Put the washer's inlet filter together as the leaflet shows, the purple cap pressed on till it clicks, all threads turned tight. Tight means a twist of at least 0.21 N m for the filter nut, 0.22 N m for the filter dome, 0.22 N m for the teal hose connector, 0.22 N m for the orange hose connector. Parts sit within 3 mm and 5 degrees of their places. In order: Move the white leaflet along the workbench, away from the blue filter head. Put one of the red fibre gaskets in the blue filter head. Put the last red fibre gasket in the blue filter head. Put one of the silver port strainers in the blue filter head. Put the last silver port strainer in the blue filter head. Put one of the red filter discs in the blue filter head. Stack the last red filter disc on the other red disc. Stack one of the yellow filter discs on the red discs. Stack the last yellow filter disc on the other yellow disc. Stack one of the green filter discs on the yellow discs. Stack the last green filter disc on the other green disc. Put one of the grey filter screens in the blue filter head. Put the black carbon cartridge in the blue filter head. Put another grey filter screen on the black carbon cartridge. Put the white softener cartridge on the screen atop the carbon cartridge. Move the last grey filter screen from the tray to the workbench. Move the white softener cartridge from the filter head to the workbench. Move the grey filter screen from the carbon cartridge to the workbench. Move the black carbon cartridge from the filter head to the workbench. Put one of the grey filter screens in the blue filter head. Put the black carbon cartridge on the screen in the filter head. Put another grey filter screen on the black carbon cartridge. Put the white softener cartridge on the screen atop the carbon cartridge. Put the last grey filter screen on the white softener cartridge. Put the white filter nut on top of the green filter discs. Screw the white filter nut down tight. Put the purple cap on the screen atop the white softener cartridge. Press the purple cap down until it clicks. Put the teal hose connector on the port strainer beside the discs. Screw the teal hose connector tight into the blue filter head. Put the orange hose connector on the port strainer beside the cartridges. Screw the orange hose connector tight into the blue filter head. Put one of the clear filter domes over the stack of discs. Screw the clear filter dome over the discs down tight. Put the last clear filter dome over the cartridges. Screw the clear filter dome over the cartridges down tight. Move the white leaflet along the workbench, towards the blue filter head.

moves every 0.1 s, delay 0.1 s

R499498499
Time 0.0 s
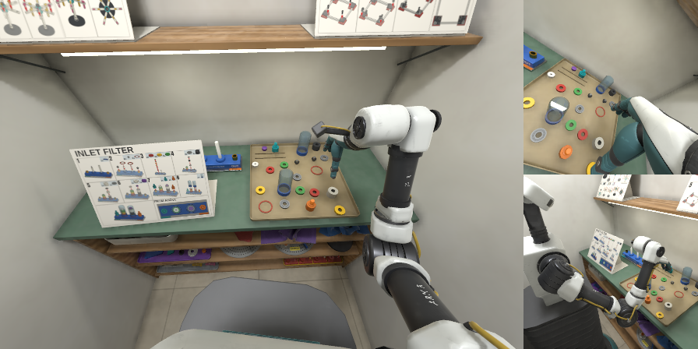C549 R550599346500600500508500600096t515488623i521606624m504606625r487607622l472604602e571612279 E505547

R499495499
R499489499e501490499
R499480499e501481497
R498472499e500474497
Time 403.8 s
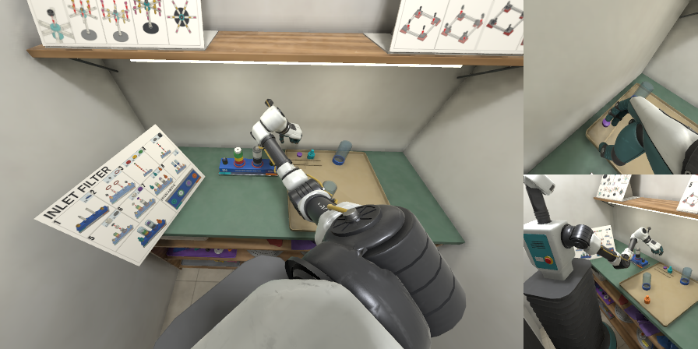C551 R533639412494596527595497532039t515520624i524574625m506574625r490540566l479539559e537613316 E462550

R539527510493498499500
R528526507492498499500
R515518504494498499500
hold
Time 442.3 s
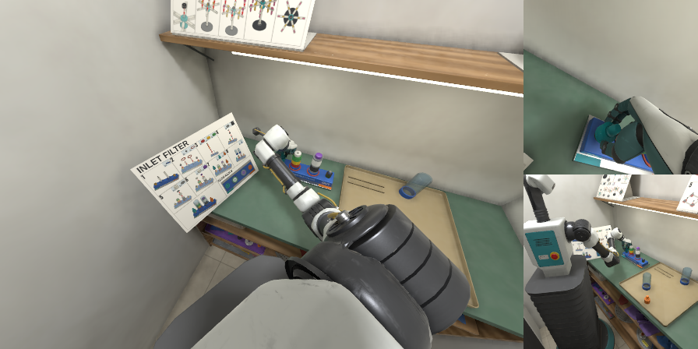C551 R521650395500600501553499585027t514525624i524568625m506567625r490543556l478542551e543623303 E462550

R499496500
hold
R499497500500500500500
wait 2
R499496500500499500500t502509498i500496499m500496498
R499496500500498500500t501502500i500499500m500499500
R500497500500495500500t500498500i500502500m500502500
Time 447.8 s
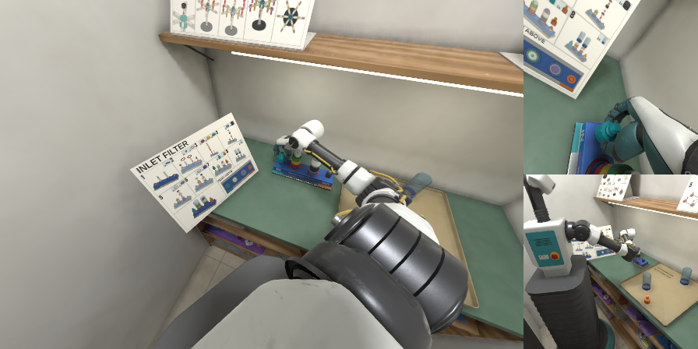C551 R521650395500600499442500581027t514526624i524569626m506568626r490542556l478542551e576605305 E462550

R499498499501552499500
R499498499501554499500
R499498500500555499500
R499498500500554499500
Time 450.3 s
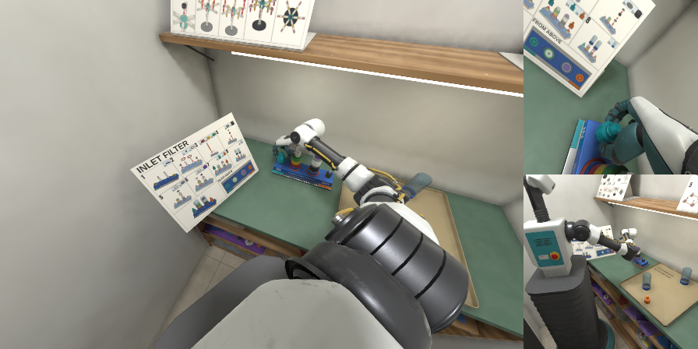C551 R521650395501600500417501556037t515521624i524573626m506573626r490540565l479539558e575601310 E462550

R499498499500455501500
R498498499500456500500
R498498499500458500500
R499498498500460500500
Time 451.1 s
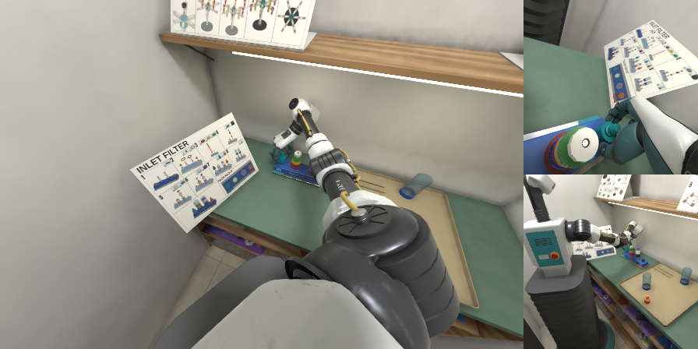C551 R521650395499600500408499461037t515521624i524573626m506573626r490540566l478539560e545595328 E462550

hold
hold
Rt500505500i500494500m500494500
hold
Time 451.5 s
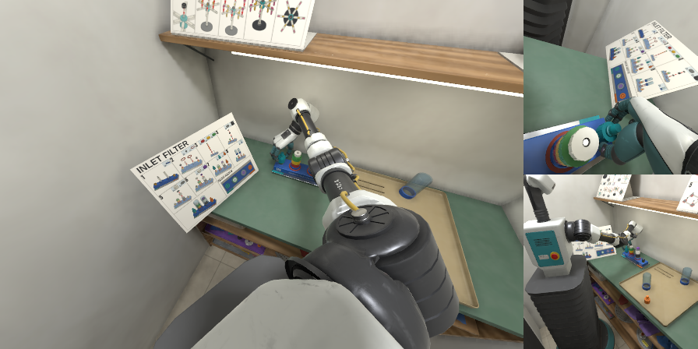C551 R521650395500600500408500461037t515521624i524573626m506573626r490540566l478539560e545595329 E462550

Ri500494500m500494500
Rt500501500i500498499m500498499
Rt500506499i499496499m500497498r500500499l501500499
Rt501511497i499494498m500495497r500500497l501500497
R501498498500505500500t501513497i499493499m500494498
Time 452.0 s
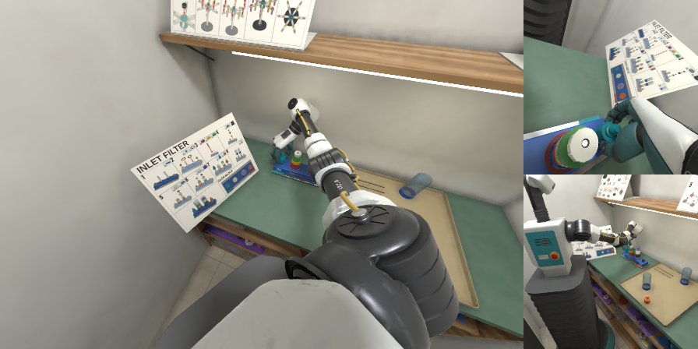C551 R521650395500600500408500461029t515525624i524569626m506569625r490540565l479539558e545595329 E462550

R501498499500518500500i499492498m500493498r500500497l501500497
R501497498500531500500r500500497l500500498
R501497498500540500500l500500498
R501498498500545500500r500500497l500500498
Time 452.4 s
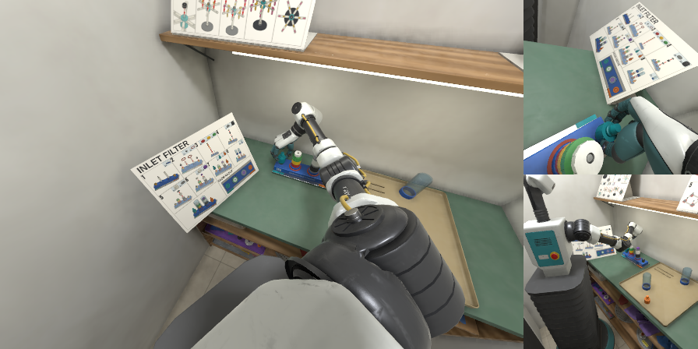C551 R521650395501600500400501495028t514526624i524569625m506569625r490540561l479539555e559600321 E462550

R501498498501547500500
R500497498501545500500r500501497l500501498
R500497498501542501500
R500497499501541501500
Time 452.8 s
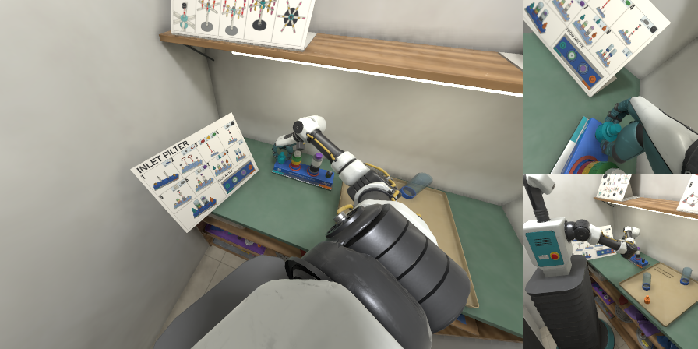C551 R521650395500600500415501552028t514526624i524569625m506569625r490541558l479540553e575600311 E462550

R500497498501541500500t503511497r500501498l500501498
R499498498500543500500
R499498499500547500500
R499497499500551500500r499502499l500501500
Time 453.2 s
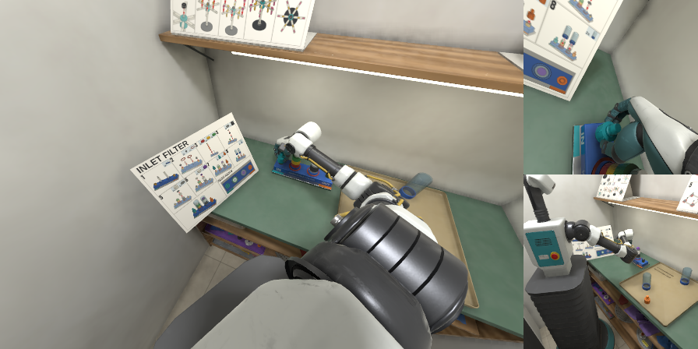C551 R521650395500600499449500586028t515526624i524569625m506569625r490542556l478541551e576604305 E462550

R499497499501554499500
R499497499501554499500
R499497499500554499500
R499497499500550499500
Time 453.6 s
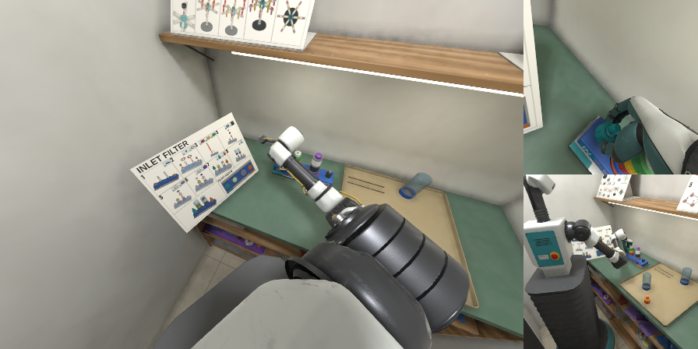C551 R521650395499600500527500596028t516525624i524569625m506568625r490543556l478542551e553621302 E462550

R499497499500532499500
hold
hold
hold
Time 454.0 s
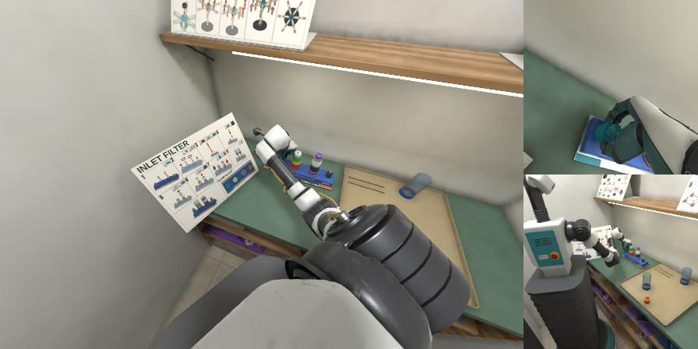C551 R522650395500600500552500585028t515525624i524568625m506568625r490543556l478542551e544622303 E462550

hold
hold
R499496500
hold
hold
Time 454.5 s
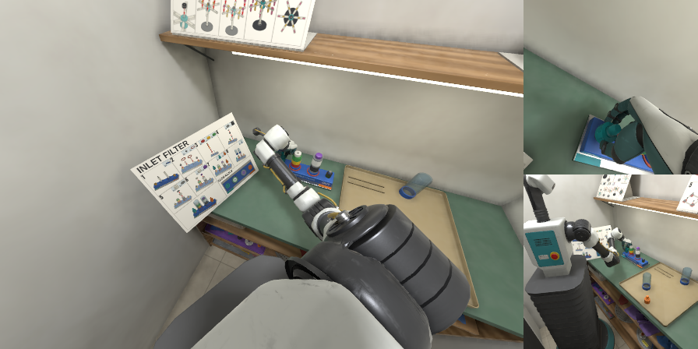C551 R521650395500600500552500585028t515524624i524568625m506568625r490543556l478542551e543622303 E462550

Ri499494499
Rt501506499i499497499m500498499
R499496499500498500500t500499500i500501500m500501500
R499497499500496500500t500498500i500503500m500502500
R500498499500491500500t500497500i500503500m500503500
R501499499500473500500
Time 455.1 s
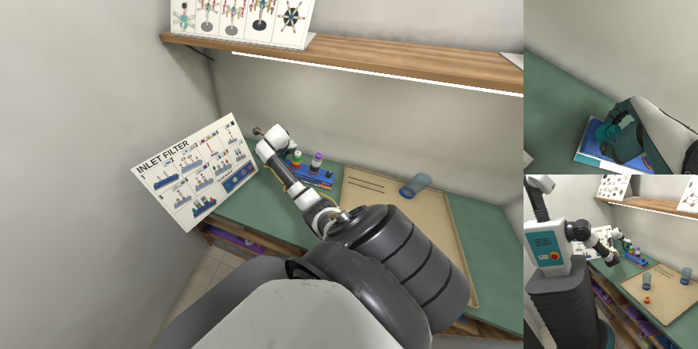C551 R521650395500600500549500587033t515522624i524570625m506569625r490543556l478542551e545622303 E462550

R501499499500454500500
R501499498500442500500t501500500i500501500m500502500r500499502l500499501
R500498498500441501500t500501500i500501500
R499498498500446501500i500501500r500500503l500500501
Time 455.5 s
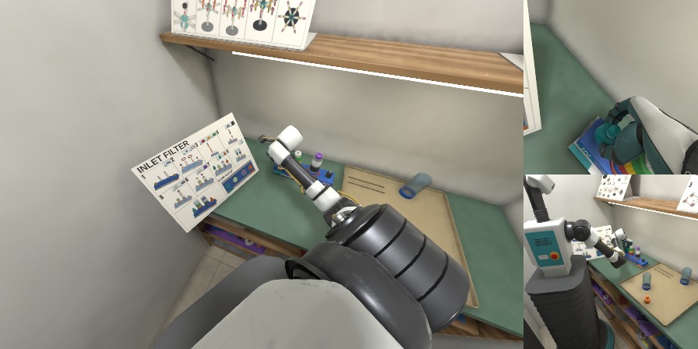C551 R522650395501600500500500600037t515520624i524571625m506571625r490543556l478542551e562617302 E462550

R499497498500450501500r500500504l501498503
R499498499500455501500r500499504l501498504
R500498499500457501500r500500504l501499503
R500499499500458501500r500500502l500500502
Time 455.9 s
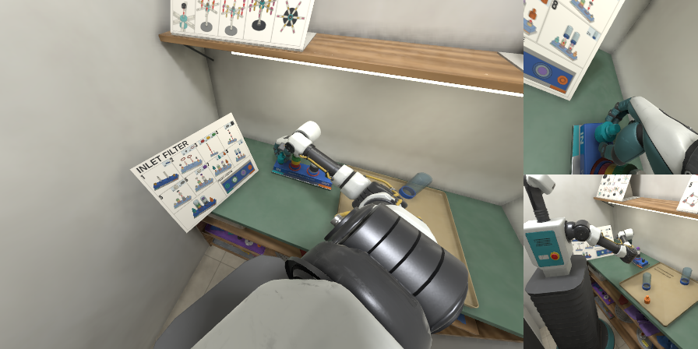C551 R521650395501600500436501577037t515521624i524572625m506573625r490542561l478540555e576603307 E462550

R500498499500457501500r500500502l500500502
R499498500499456501500r500500502
R499498499499455501500r500500502l501500502
R498498499500456501500r500499501
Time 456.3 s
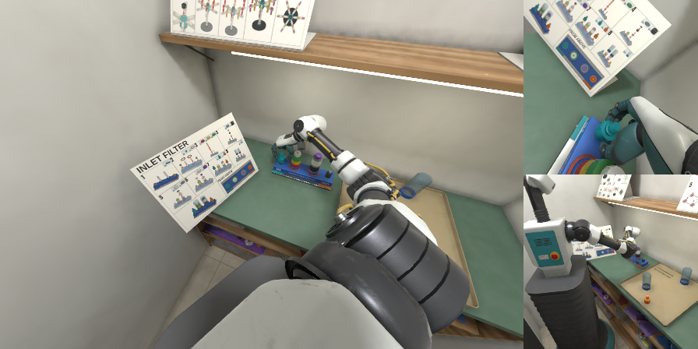C551 R522650395501600500405501530037t515521624i524573625m506573625r490542564l478539557e570600315 E462550

R498498498500458500500r500499501
R499498498500461499500l500500501
R499497497500470499500r500499501
R499497497500484500500
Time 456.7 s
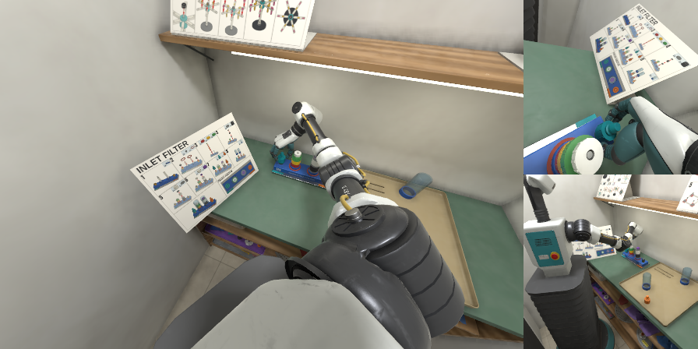C551 R521650395500600500405500469037t515521624i524573625m506573625r490541565l479539559e546596328 E462550

hold
hold
hold
hold
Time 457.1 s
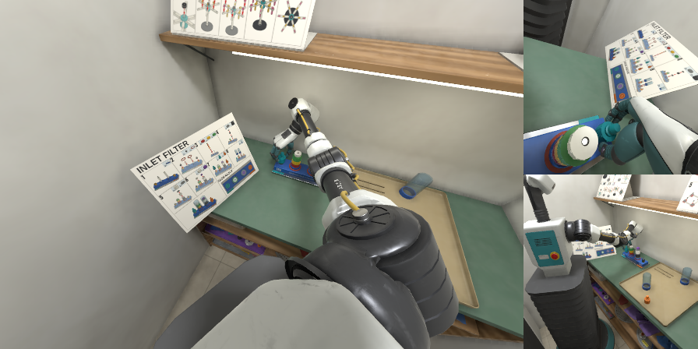C551 R521650395499600500408499461037t515521624i524573625m506573625r490540566l478539559e544595329 E462550

hold
hold
R500499497
hold
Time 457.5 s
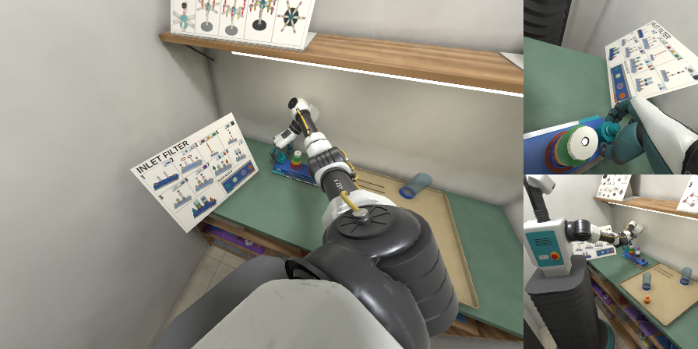C551 R521650395500600500408500461037t515521624i524573625m506573625r490540566l478539559e544595329 E462550

R500498497
hold
hold
Rt500505500i500495500m500495500
hold
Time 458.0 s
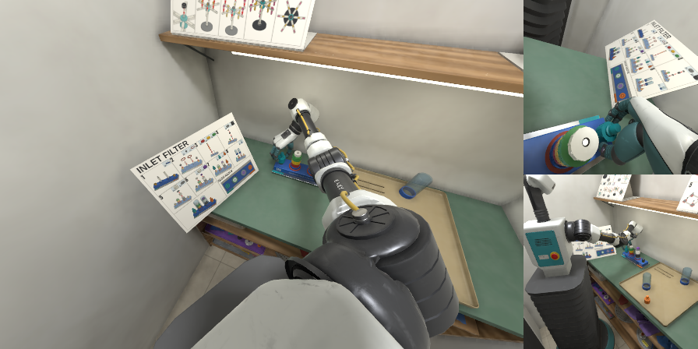C551 R521650395500600500408500461037t515521624i524572625m506573625r490540566l478539559e544595329 E462550

Ri500495500m500495500
Rt500501500i500499500m500499500
Rt500505499i499497499m500497499r500500499
Rt501510498i499495499m500495498r500500497l500500497
R500498498500503500500t501513497i499493499m500494498l501500497
R501498498500516499500r500500497
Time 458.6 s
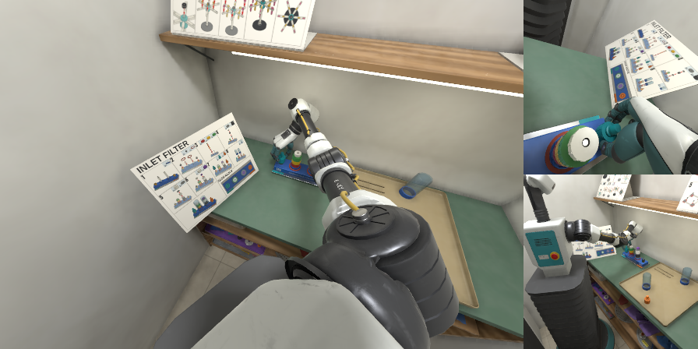C551 R521650395500600500408500462029t515525624i524569625m506568625r490540564l478539558e545595329 E462550

R501498498501530499500t501513497i499493498m500493498r500500497l501501498
R501498498501540500500l501501498
R501498498500544500500r500500497l500500498
R501498498500546500500l500500498
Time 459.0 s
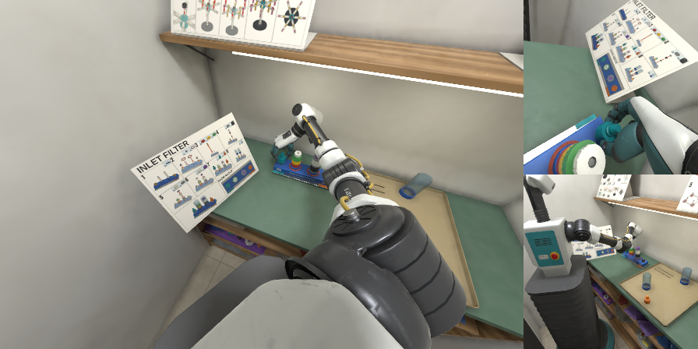C551 R521650395501600500400501494028t515525624i524569625m507568625r490540561l479540555e559600321 E462550

R500498498500545501500r500501497l500500498
R500498498501543501500
R500498498501542500500r500501498l500501498
R499498499501543500500
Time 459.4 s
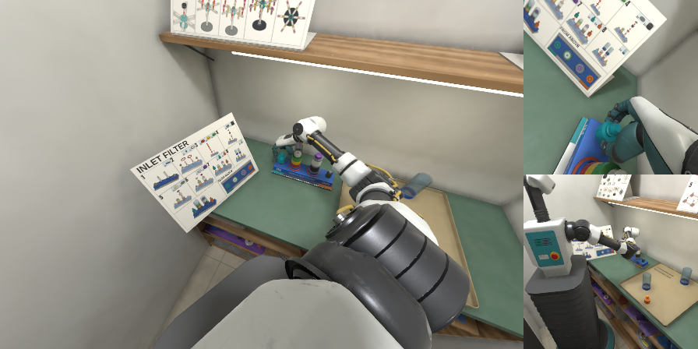C551 R521650395500600499418500557028t515526624i524569625m507569626r490541558l479540553e576601309 E462550

R499498499500544500500
R499498499500547500500r500501499l500501499
R500498499500551500500
R500498499501553499500
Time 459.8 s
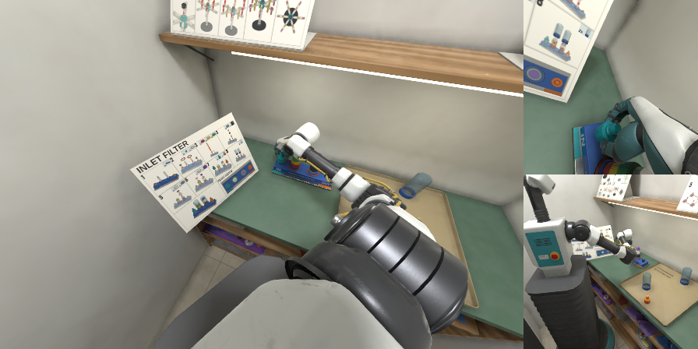C551 R521650395499600499465501594028t515525624i524569625m507568626r490542556l478542551e570611303 E462550

R500498499501553499500
R499498499500554499500
R499497499500550499500
R499497499500533499500
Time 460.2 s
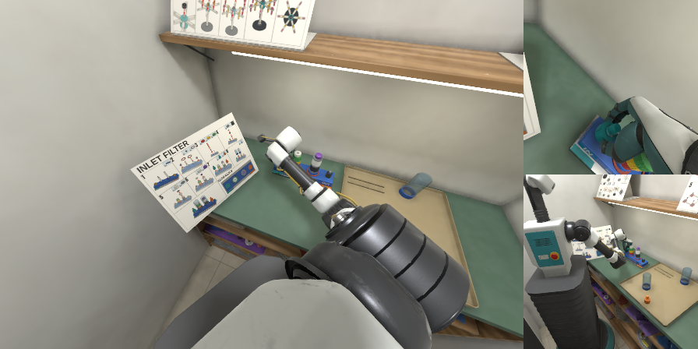C551 R521650395499600500526500597028t515525624i524569625m507568625r490542556l478542551e554621302 E462550

hold
hold
hold
hold
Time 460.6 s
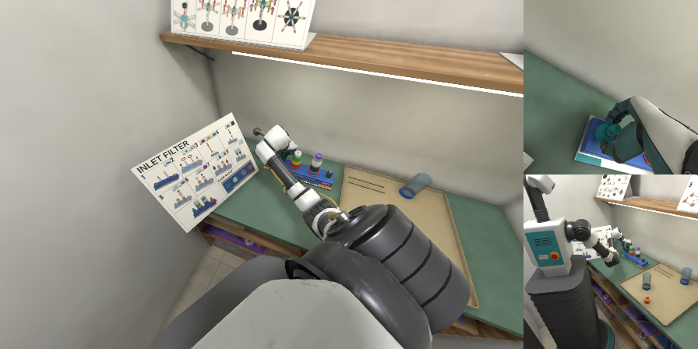C551 R521650395499600500553500585028t515525624i524568625m507568625r490542556l478542551e543623303 E462550

hold
R500497499500499499500t501507499i500497500m500496499
R500497499500498500500t501500500i500500501m500499500
R500498499500496500500t500498500i500502500m500502500
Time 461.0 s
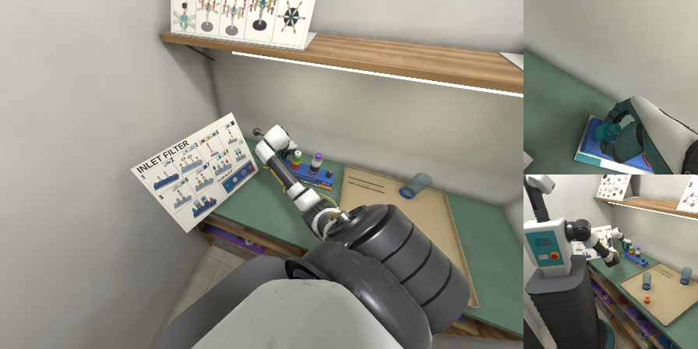C551 R521650395500600500552500586030t515524625i524569626m507568626r490542556l478542551e544623303 E462550

R500499499500490500500t500496500i500504500m500504500
R500499499500473500500
R500499499500454500500i500502500
R500498498500443500500m500502500r500500501l500500501
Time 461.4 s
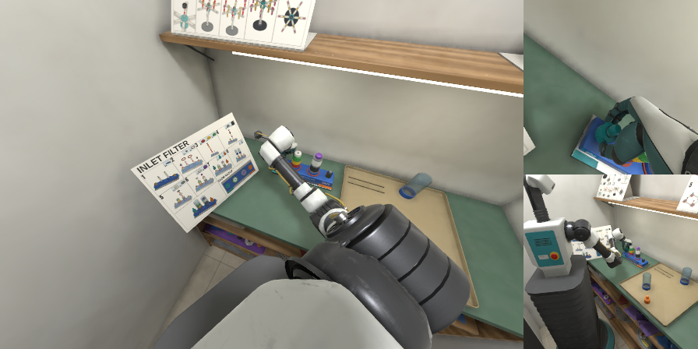C551 R522651395500600500530500595037t515521624i524572626m507572626r490542556l478542551e549622302 E462550

R500498498500440501500r500499504l500498504
R500497498500445501500l500499503
R499497499500451501500t500501500r500499507l501498505
R498498499500455501500l500500503
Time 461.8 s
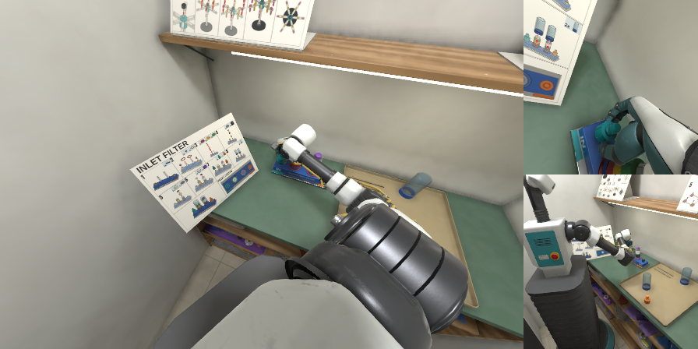C551 R521650395501600500449501586038t515520624i524572626m507573626r490541561l478540555e574606305 E462550

R499498499500457501500r500499504l500500503
R500498499500458501500r500500502l500500502
R500498500500458501500l501499503
R499498500500456501500l501499502
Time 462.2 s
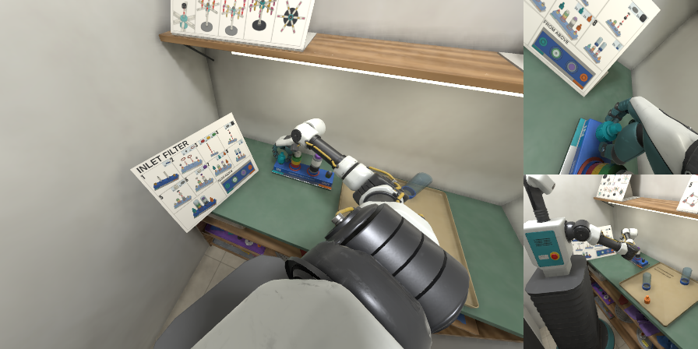C551 R522651395501600500410501544037t515521624i524572626m507573626r490540565l478540559e573600312 E462550

R499498499500454500500
R498498499500455500500
R498498499500459500500
R499498498500461500500
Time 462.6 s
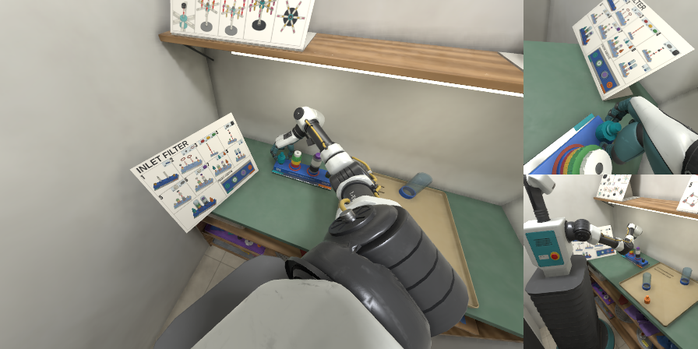C551 R521651395500600500400500493037t515521624i524573626m507573626r490540566l479539560e561600320 E462550

R499497497499471500500
R499497497499485499500
hold
hold
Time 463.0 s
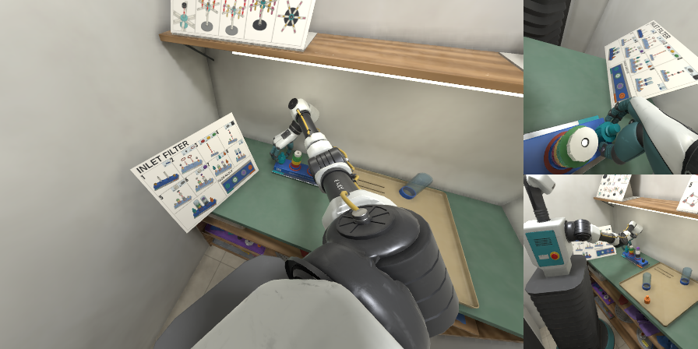C551 R521650395500600500408500461037t515521624i524573626m507573626r490540566l479539560e545595329 E462550

hold
hold
Rt500503500i500497500m500496500
Rt500505500i500494500m500494500
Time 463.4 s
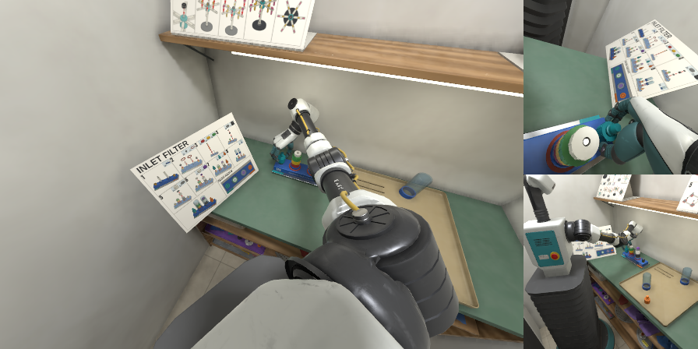C551 R521650395500600500408500461036t515522624i524572626m507573626r490540566l479539560e544595329 E462550

Rt500505500i500494500m500494500
Rt500500499i500498500m500494500
R500498497t500504499i499497499m499498499
Rt501509498i499495499m499496498r500500498l500500498
Rt501512498i499494499m499496498r500500497
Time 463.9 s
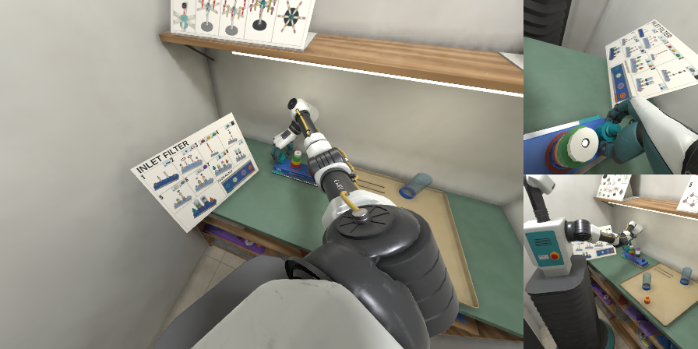C551 R521651395500600500408500461030t515523624i524568626m506568626r490540565l479539559e544595329 E462550

R501498498501511500500t501511498i499495499m500496498l501500497
R501498498501525500500r500500497
R501498498500537500500t501511498i499494498m500495498r500500497l501501498
R501498498500543500500t501512497i499493498m500494498l500500498
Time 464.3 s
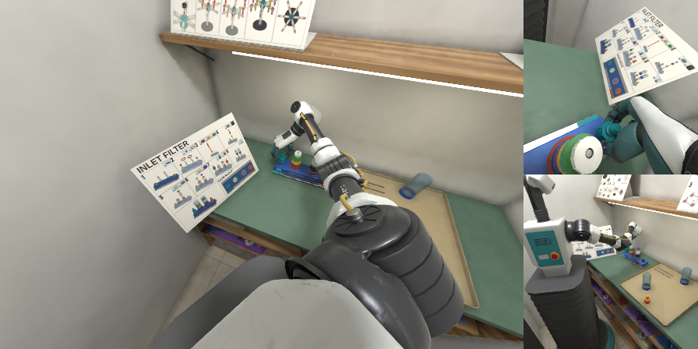C551 R522651395501600500401501488029t514525624i524569626m506569625r491540561l479539556e556600322 E462550

R500498499500546500500i499492498m500493498r499500497l500500498
R500498498501546501500l500500498
R499498498501544501500r500501497l500501498
R499498498501543501500l500501498
